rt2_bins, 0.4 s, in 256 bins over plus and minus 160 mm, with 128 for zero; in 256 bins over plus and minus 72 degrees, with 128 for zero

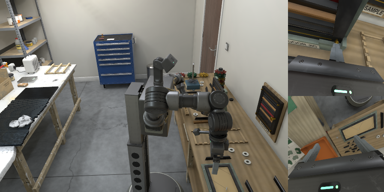R 378 -537 1279, 0 0 -100, 0 100 0, 110. L 475 469 848, 85 19 -49, 22 -98 0, 0. Base. Camera 267 -1260 2001, -21 84 -49, 97 22 -5

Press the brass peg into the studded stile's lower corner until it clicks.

0 128 128 128 128 128 128 0 134 130 128 128 128 128 254 128 128 128
